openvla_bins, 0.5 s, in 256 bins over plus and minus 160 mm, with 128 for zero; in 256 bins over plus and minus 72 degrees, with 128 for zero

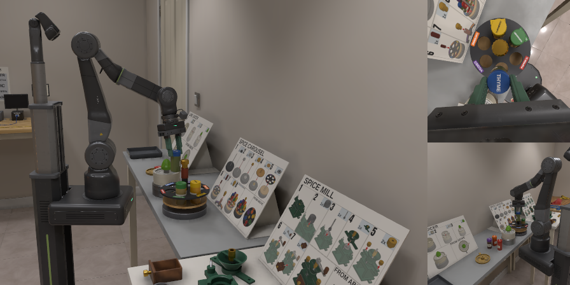R -154 40 1639, 14 99 9, -65 16 -74, 40. Camera 641, 2 -97 -22

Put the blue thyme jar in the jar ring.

125 129 124 128 128 128 70
